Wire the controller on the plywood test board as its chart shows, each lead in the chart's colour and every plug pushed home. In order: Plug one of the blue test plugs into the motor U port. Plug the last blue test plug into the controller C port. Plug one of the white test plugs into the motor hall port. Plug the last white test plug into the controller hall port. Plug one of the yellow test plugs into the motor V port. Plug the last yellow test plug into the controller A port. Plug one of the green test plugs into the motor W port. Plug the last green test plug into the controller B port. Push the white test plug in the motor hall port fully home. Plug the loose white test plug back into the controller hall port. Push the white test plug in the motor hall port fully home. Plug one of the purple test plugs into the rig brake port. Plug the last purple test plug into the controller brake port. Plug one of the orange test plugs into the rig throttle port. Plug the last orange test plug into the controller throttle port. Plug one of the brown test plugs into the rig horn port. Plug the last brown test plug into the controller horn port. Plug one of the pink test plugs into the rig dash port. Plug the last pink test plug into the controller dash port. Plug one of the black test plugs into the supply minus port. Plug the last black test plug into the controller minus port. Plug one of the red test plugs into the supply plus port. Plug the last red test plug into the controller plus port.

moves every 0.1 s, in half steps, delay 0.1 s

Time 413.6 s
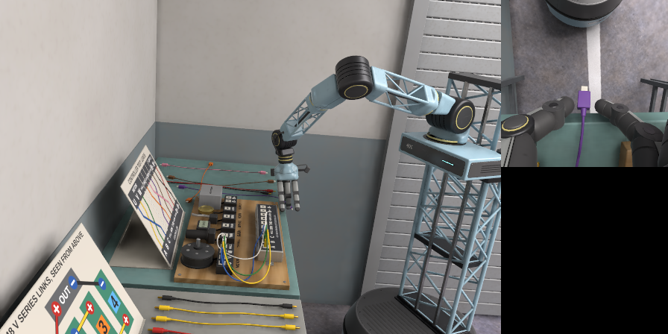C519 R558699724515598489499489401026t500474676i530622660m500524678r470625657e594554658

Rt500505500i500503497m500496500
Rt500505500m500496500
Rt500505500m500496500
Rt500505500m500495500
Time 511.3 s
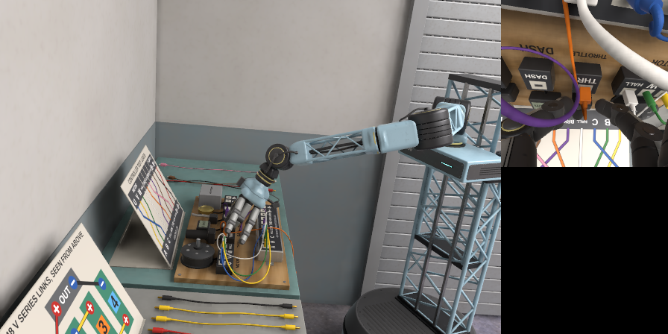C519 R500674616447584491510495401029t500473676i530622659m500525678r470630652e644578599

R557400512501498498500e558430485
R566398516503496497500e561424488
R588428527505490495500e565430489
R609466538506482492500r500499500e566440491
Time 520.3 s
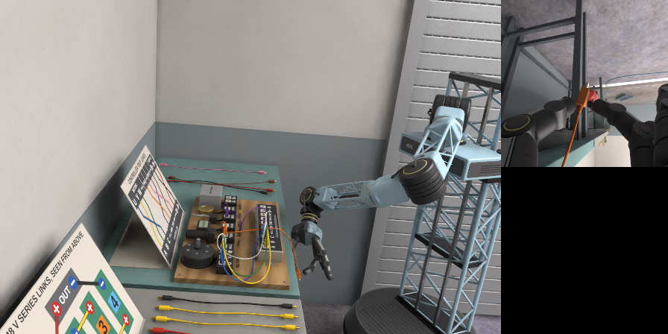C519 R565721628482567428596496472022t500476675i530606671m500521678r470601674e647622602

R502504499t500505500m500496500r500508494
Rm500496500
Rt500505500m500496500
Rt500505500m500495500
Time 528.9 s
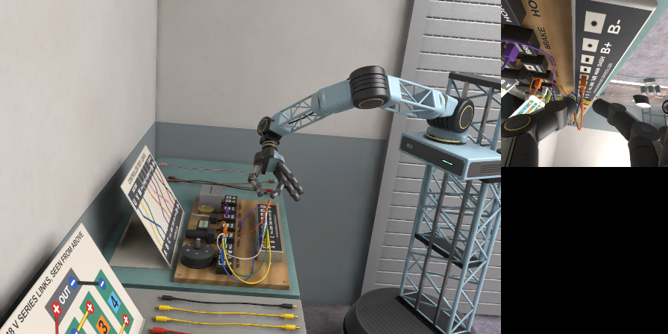C519 R531663657498566425600508505021t500477675i530619662m500521678r470617663e603557639

R512454545507508494500
R509466535505506495500i500502498
R507482519503504497500
hold
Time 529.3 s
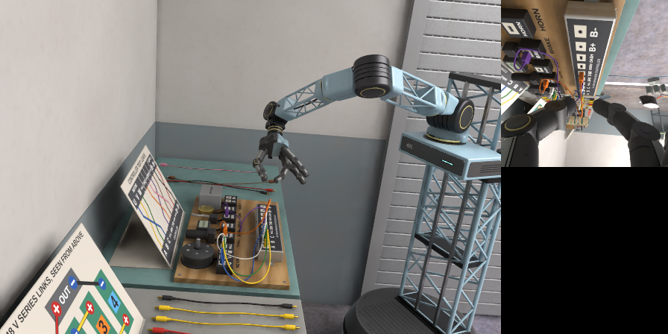C519 R534652669496570428600503497022t500476676i530624658m500521678r470624657e604549641

hold
hold
hold
R499500502499500498500
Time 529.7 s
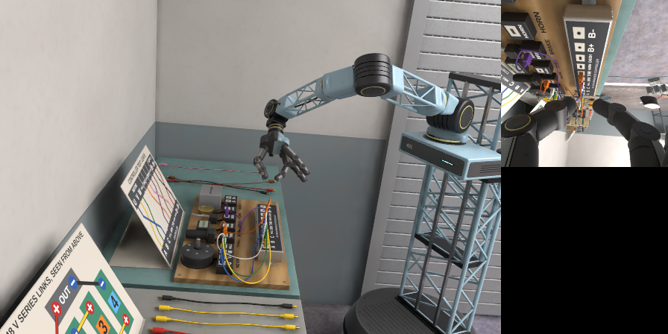C519 R534650671495571429600503496022t500476676i530624657m500521678r470624657e605549641

R498504509501502496500
R497510519504506493500
R497516530508510490500e492504510
R496524540511512487500e488504518
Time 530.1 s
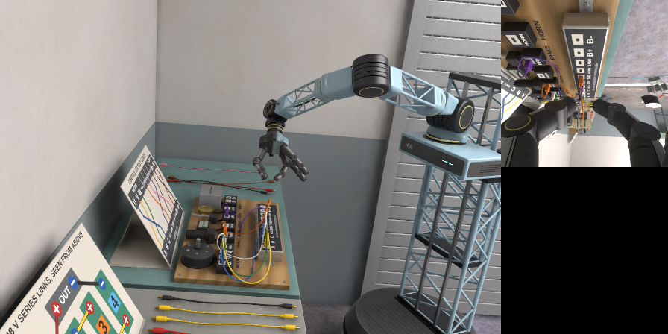C519 R534652674496572431600499493022t500476676i530624657m500521678r470624657e604549642

R495530553514516482500e483504523
R494532566517520479500e480504528
R495536576521524476500e479508530
R496540586523528476500e478508535
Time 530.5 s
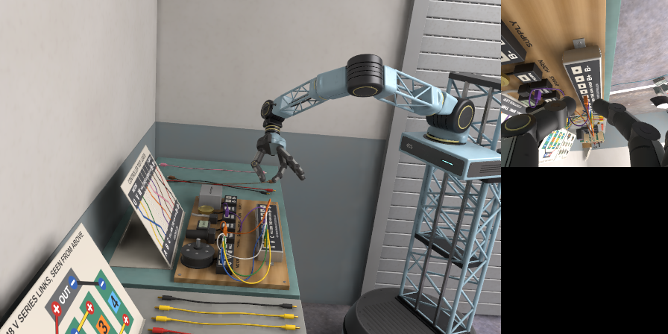C519 R533658686498579439597486479022t500476676i530624657m500521678r470624657e600550647

R496540594524530475500e477506539
R498540602526532475500e476508541
R499538608528534474500e476508543
R501538614529536476500e477510545
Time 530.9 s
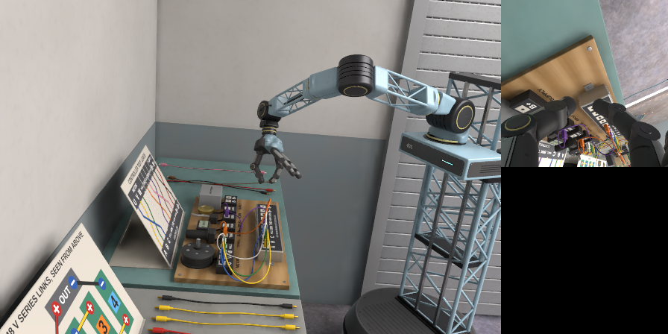C519 R532668707503589454585474455022t500476676i530624657m500521678r470624657e595552656

R502534617530536480500e479506547
R504530617530536482500e481508544
R505526614531534484500e482506544
R505524612531534486500e482508544
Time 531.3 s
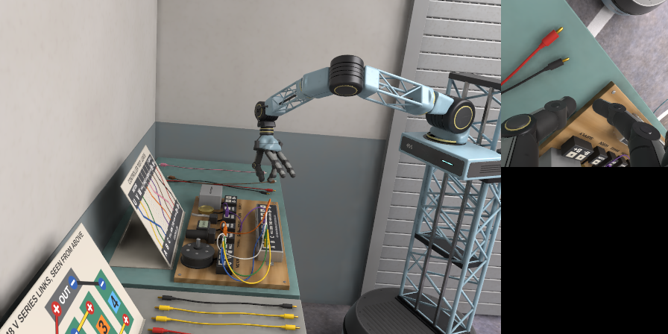C519 R533675733507596472565474428022t500476676i530624657m500521678r470624657e589554668

R504520611530532488500e484508543
R506516604529530491500e486510541
R506514594525526493500e489508536
R505510583522524496500e490506534
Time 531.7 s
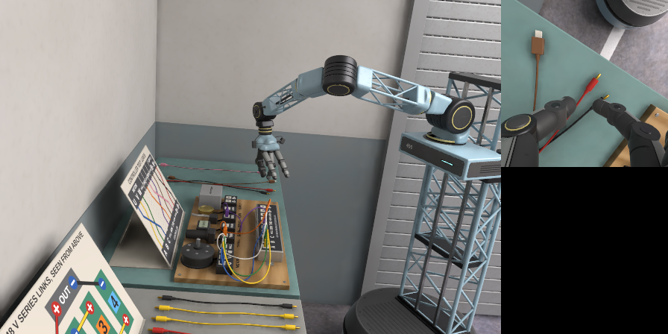C519 R535679756511599489544486411022t500476676i530624657m500521678r470624657e586556678

R505506573520520497500e491506529
R503504559518516497500e493506522
R502504547514512498500e496502517
R502502532510510499500e497504511
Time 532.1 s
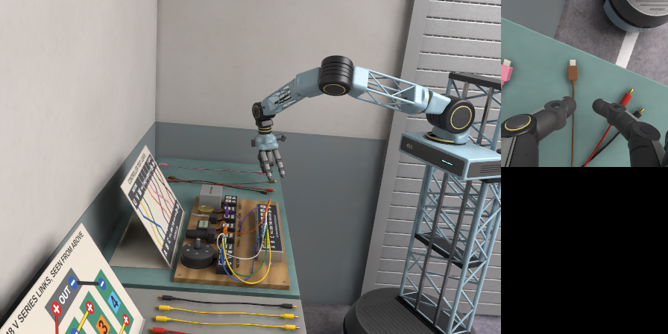C519 R535681771513599501531497405022t500476676i530624657m500521678r470624657e584557685

R503500518e498502507
R502500506
hold
hold
R498512499502496499500t500503500m500496500
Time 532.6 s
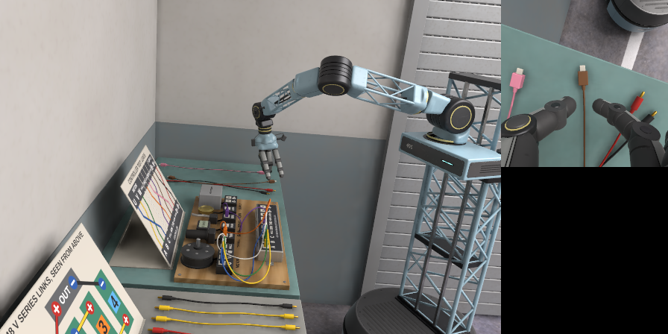C519 R536681775513599503528500404022t500476676i530624657m500521678r470624657e583558687

R495524497502490499500t500505500m500494500
R493538496500488500500t500505500
R491542496501488502500t500505500m500494500
R495536497501492502500t500505500
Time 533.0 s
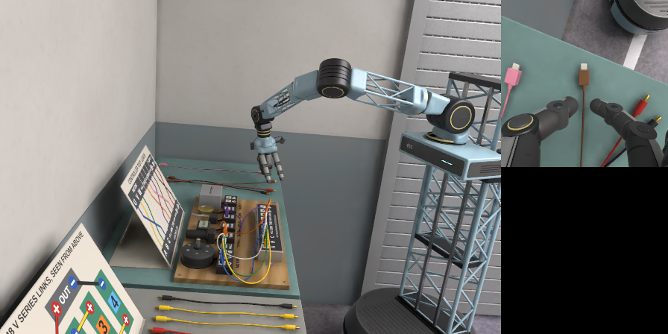C519 R535686775513599505533500406013t500480676i530624657m500517678r470624657e582561687

R498526499t500502499i500500501m500496498
R500518500t500507497i500496504m500489495r500495504
R500510500500500500500t500502500i500500501m500499500r500501500
Rt500503499i500499501m500496499r500499501
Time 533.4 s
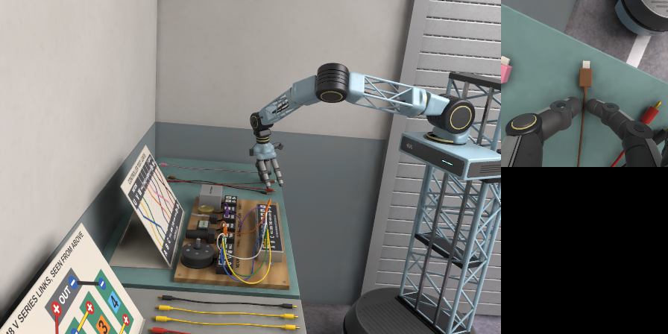C519 R534692774513599505536500407003t500484675i530624657m500511676r470624658e582565688

R502500499t500505499i500497503m500493498r500495505
Rt500499501i500501499m500503501r500501499
R500500500m500505502r500502498
hold
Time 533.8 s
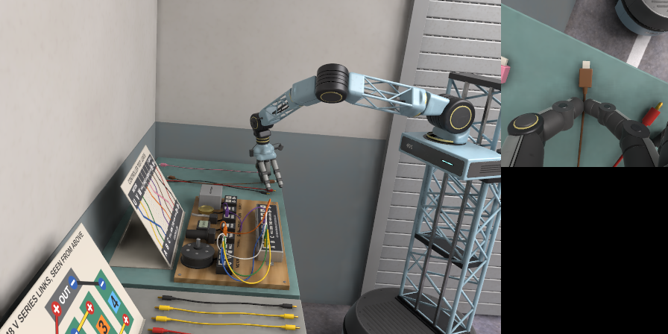C519 R534693774513599506537501407000t500487675i530621660m500507676r470621661e581565688

R510500506
R536502518500506500500t500498501
R554502525500516500500
R554502517500530500500
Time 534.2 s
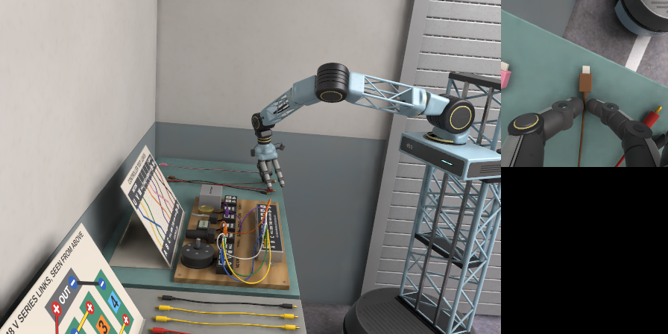C519 R537692776513599505535501406002t500486675i530624657m500512678r470624657e582564688

R549502506498542499500t500498501
R556502500498544499500
R577506503499536498500t500498502
R608512503499518498500
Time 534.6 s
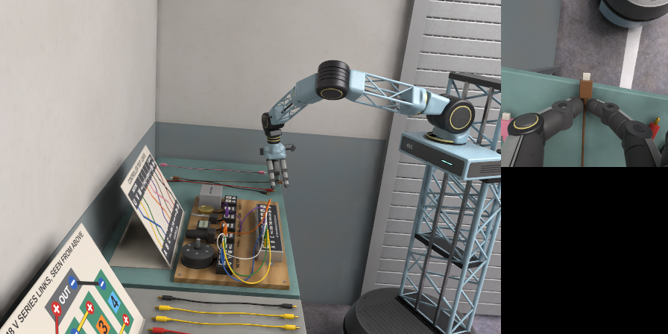C519 R548692778513599501509500400003t500486675i530625657m500512678r470624657e582561689

R620516500t500497502
R603512500t500499500
R568500501t500501499
R533498500
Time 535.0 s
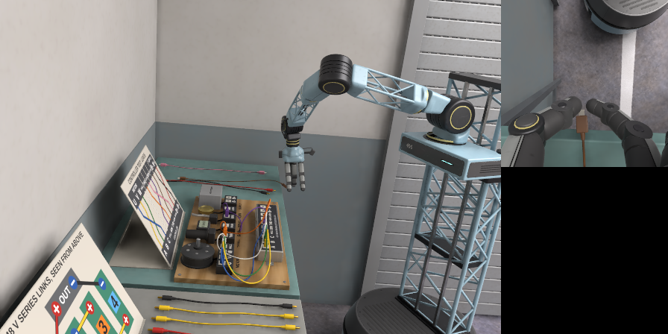C519 R569695778513599500501500400005t500484677i530625657m500512678r470624657e583556688

hold
R500500500
hold
hold
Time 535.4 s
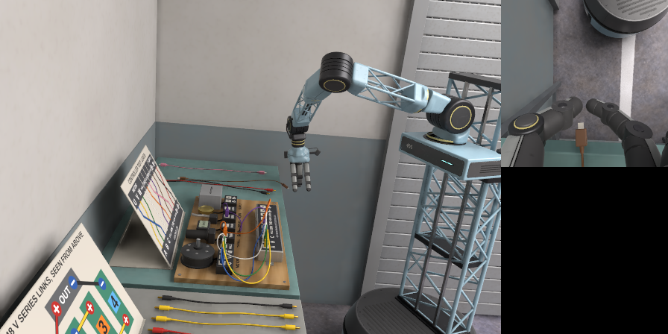C519 R575695778514599500501500400004t500485676i530625657m500512678r470624657e584555688

hold
hold
hold
hold
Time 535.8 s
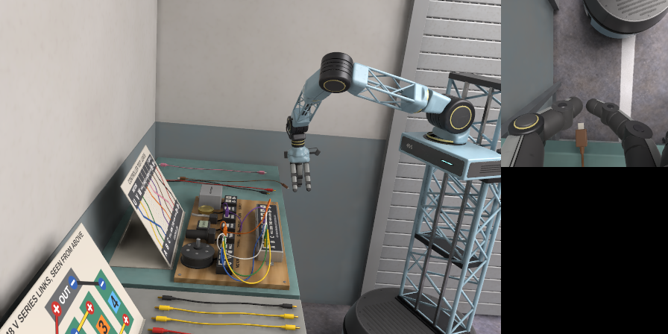C519 R575695778514599500501500400004t500485676i530625657m500512678r470624657e584555688

hold
hold
hold
hold
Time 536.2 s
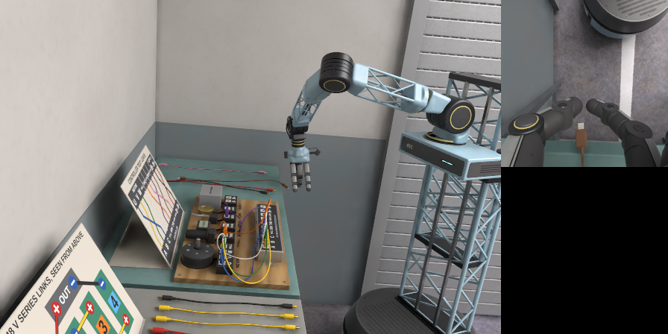C519 R575695778514599500501500400004t500485676i530625657m500512678r470624657e584555688

hold
hold
hold
R481494499500498500500t500497500m500503500
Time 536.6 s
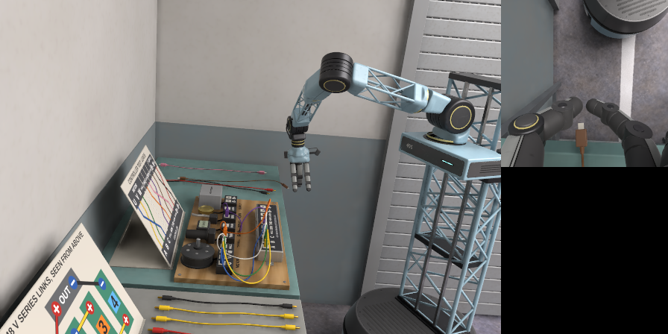C519 R575695778514599500501500400004t500485676i530625657m500512678r470624657e584555688

R458488498501494498500t500494500m500506500
R442486499501490496500t500491500m500509500
R437486498501488496500t500490500m500510500
R439496497501488498500t500492500m500508500
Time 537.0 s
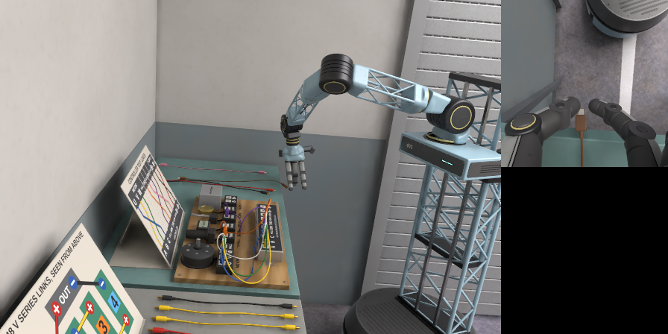C519 R568692778516599501505500400013t500481676i530625657m500517678r470624657e584556687

R448510497499490498500
R471524499499494498500
R494532502
R502522501
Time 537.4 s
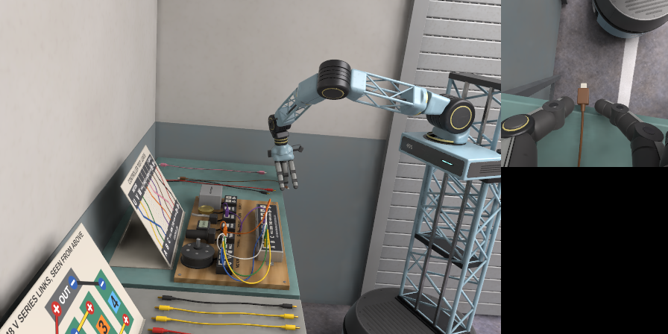C519 R557694778518598502512500401028t500473676i530625657m500525678r470624657e582562687

R502508499
hold
hold
R498502499t500502500m500498500
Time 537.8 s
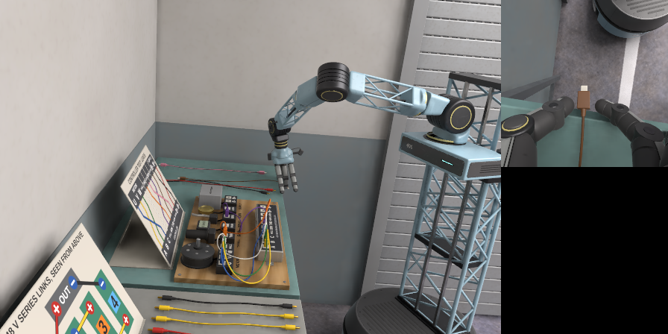C519 R558697778518598502512500401028t500473676i530625657m500525678r470624657e582563687

R496504499t500505500m500495500
hold
Rt500505500m500495500
Rt500505500m500495500
Rt500506500m500495500
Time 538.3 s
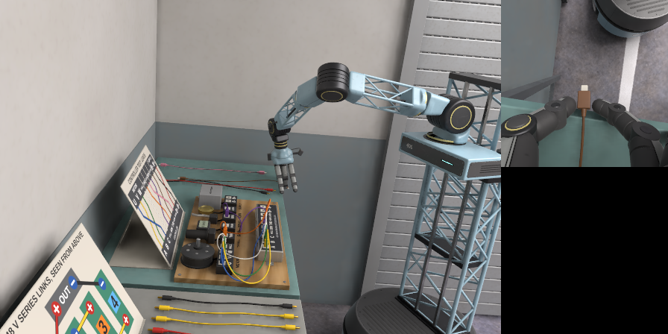C519 R557697778518598502512500401020t500477676i530625657m500520678r470625656e582564687

Rt500506500m500495500
R499502498t500504498m500494498r500499501
R512506499t500512495i500496503m500481492r500495505
R527514499501500502500t500520490i500493506m500469484r500493506
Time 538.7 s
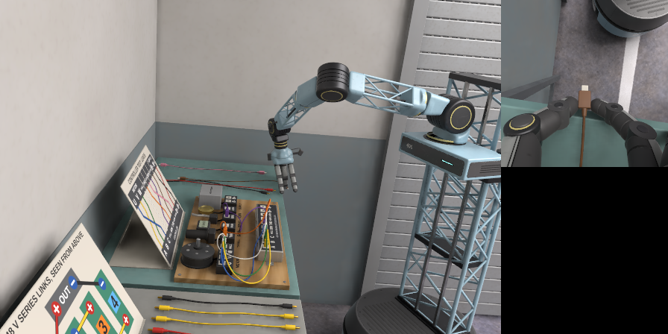C519 R558697778518598502512500401015t500480677i530625657m500518679r470625656e582564688

R537530501500504508500t500523489i500493506m500465481
R538546503502508514500i500492506
R530548503501512518500t500520492i500492506m500468484r500492506
R519542503499512519500t500514495i500492506m500476489r500492506
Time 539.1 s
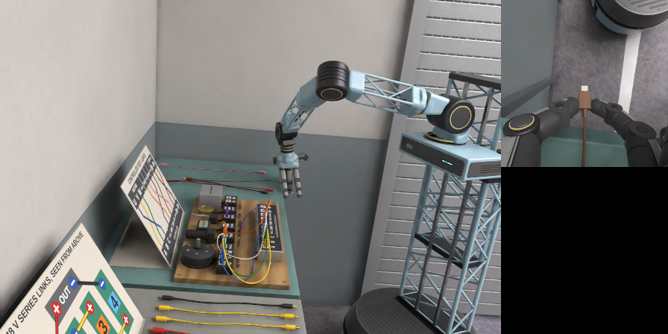C519 R564704778512599501509500400011t500482675i530617663m500516678r470619662e582563690

R513532503498510517500t500510496i500492505m500481492r500492506
R511524501499508513500t500509497i500492505m500483493r500492505
R506512498i500492505r500492505
Ri500492504r500492505
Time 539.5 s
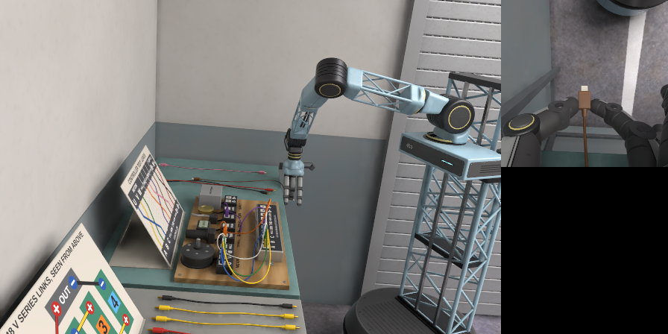C519 R567711778500600500501500400012t500481675i530607670m500517678r470610668e581561696

Rr500492505
Rr500492504
Ri500496502r500495502
Rt500507497m500488495r500499501
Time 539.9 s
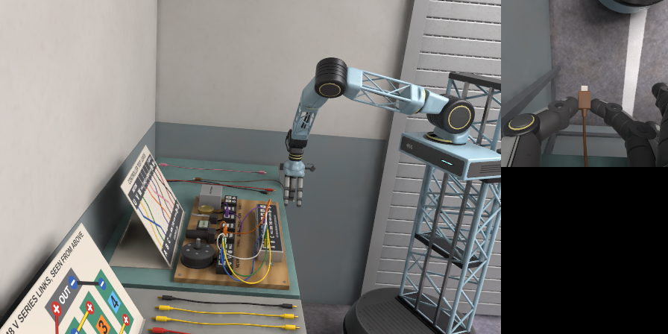C519 R567712778500600500501500400012t500481676i530599674m500516678r470600674e581561696

R500498500t500502499i500499500m500496499r500503499
Rt500499500i500502499m500501500r500503499
Rr500502499
Rt500499500m500501500
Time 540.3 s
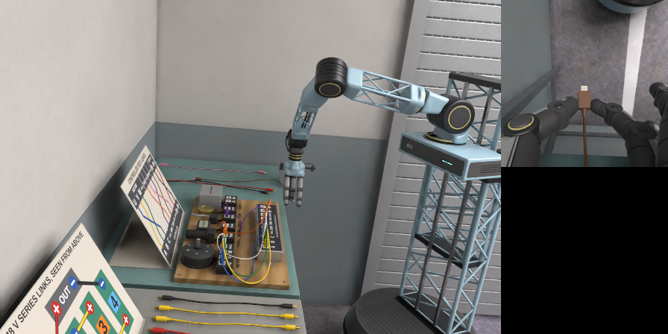C519 R567711778500600500501500400014t500480676i530597675m500518678r470600674e581561696

Rt500499500
Rt500496500m500503500
Rt500492500i500510495m500508499r500509494
Rt500493500i500516490m500507500r500514491
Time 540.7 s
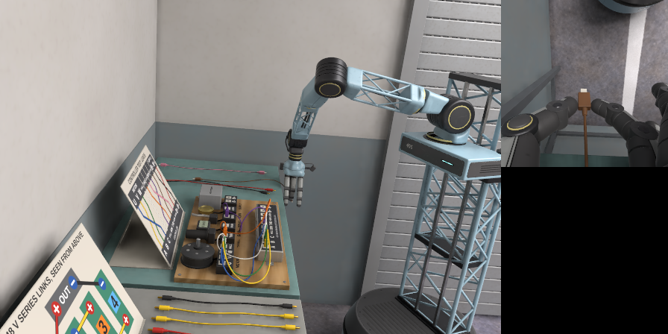C519 R567711778500600500501500400018t500478676i530599675m500519678r470601674e581561696

Rt500496500i500516490m500504500r500515490
Ri500514490r500514489
Ri500511491r500510492
Ri500508493r500507494
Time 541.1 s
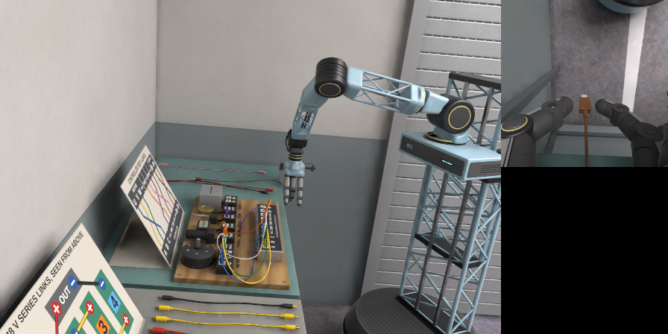C519 R567711778500600500501500400030t500472676i530616664m500525678r470617664e581561696

hold
Rr500502498
hold
R500494500i500501499
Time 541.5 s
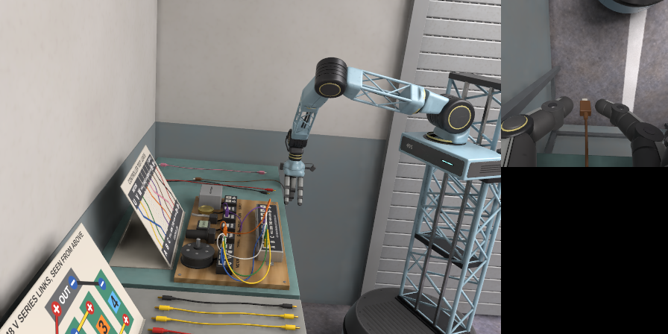C519 R567711778500600500501500400030t500472676i530624658m500525678r470624658e581561696

R502476501501500502500
R504462501500498506500
R508470506496494517500
R511490512495490528500
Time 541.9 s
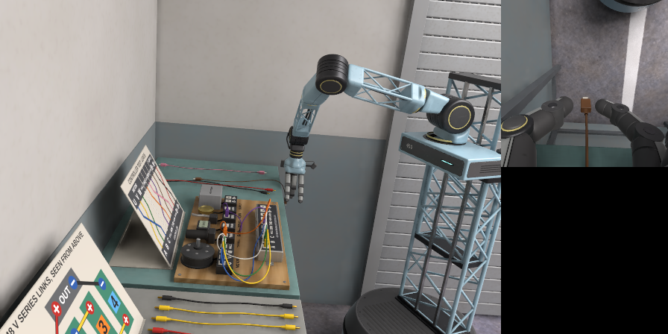C519 R567707778497600500501500400030t500472676i530624657m500525678r470625657e582556696

R514500515496488532500
R516500512496488532500
R515502511496488532500
R516504512495488534500
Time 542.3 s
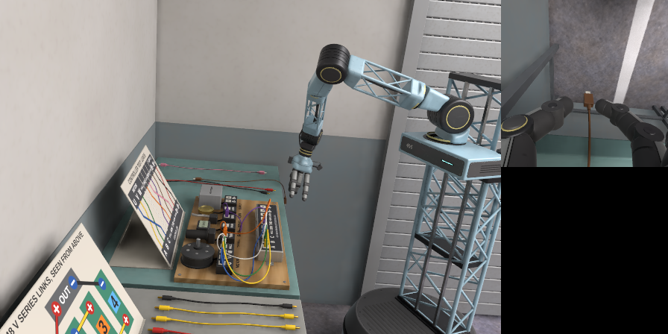C519 R570706780476597496510498400030t500472676i530624657m500525678r470625657e583549709

R514504515495488534500
R514502515495488534500
R514504513495488534500
R514504513496488532500
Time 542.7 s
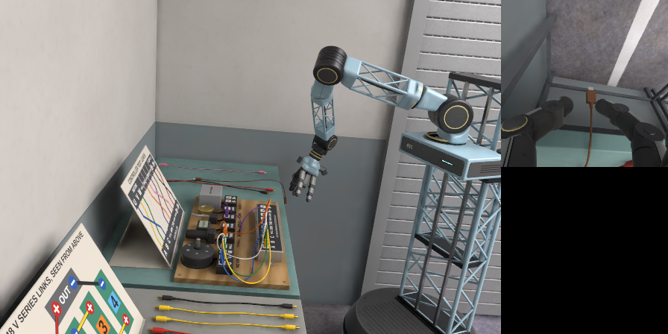C519 R572706783454588490519498402030t500472676i530624657m500525678r470625657e583553722

R513504509496490526500
R508502506497494519500
R505502503497496511500
hold
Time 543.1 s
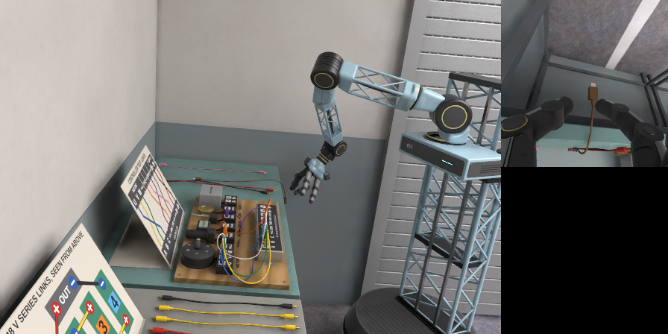C519 R574706784441579485525500403030t500472676i530624657m500525678r470625657e583560734

hold
R499500498500502500500
R491502490501508498500
R484504479504516493500
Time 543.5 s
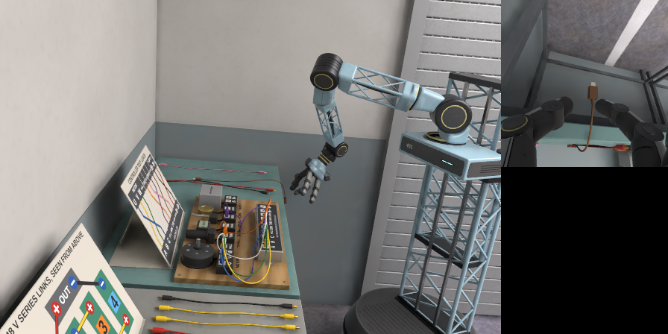C519 R574707785438577483526500403030t500472676i530624657m500525678r470625657e583561735

R476506471505524488500
R471510466504526484500
R467518467504526484500
R464526472505524488500
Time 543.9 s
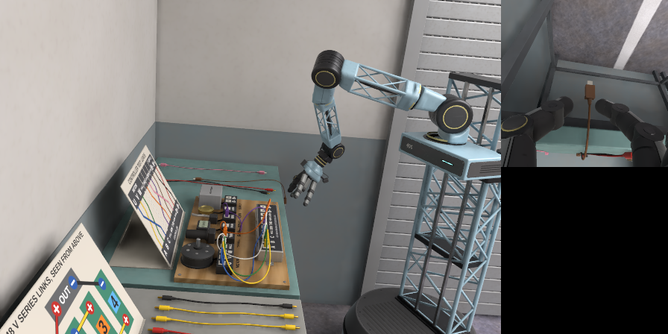C519 R569708780442582494511501401030t500472676i530624657m500525678r470625657e582556724

R471532483504514493500
R478532495
R488520501
hold
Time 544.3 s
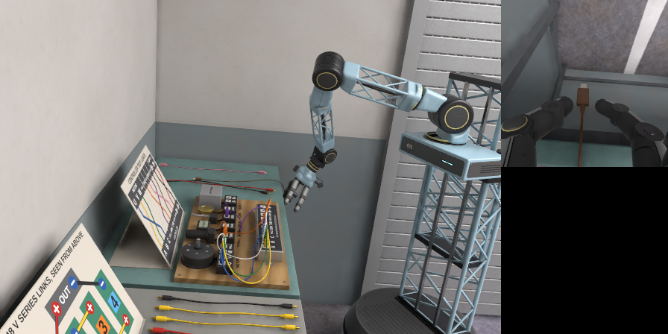C519 R563715776447585502501503400030t500472676i530624657m500525678r470625657e581558715

R499500498
hold
hold
hold
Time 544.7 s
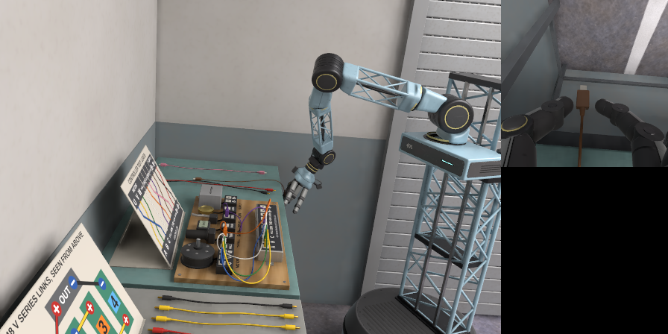C519 R562716776447585502501503400030t500472676i530624657m500525678r470625657e581559715

R502498501t500504500m500496500
Rt500505500m500495500
R502498501t500505500m500495500
Rt500505500m500495500
Rt500505500m500495500
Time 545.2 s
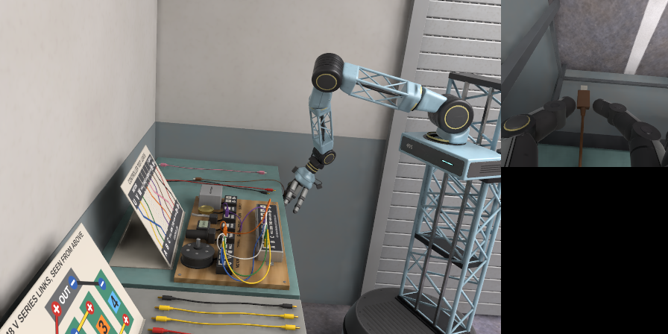C519 R563715776447585502501503400022t500476676i530624657m500521678r470625657e581559715

Rt500505500m500495500
Rt500505500m500495500
Rt500507497i500497503m500487495r500497503
Rt500515493i500495505m500474487r500493506
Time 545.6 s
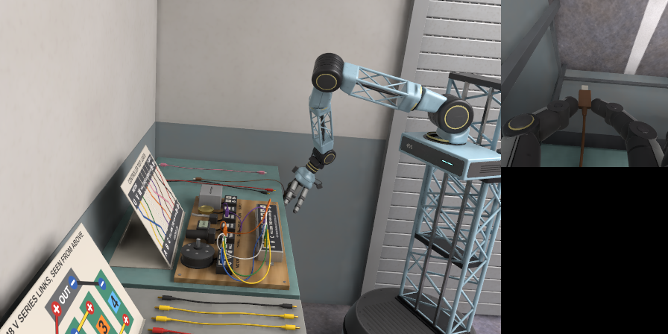C519 R563715776447585502501503400015t500480676i530624657m500518679r470625657e581559715

R502498499t500522489i500493506m500465480r500493506
R516486500i500492506r500492506
R532468502499500498500t500522490i500492506m500466482r500492506
R533438502499502490500i500492506r500492506
